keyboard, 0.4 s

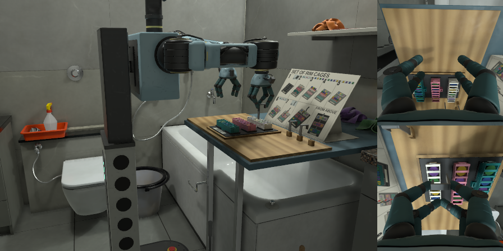R 311 247 1292, 0 100 -1, -94 0 -33, 27, tips 19 -20 130, 19 23 131, -19 6 125, -19 -5 124. L 192 233 1492, 0 100 0, 94 0 35, 64, tips 19 40 131, 19 -40 131, -19 -40 131, -19 39 131. Base. Camera 380, 0 26 97, 100 0 0

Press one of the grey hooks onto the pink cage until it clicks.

R> a20 f13 w24 x15
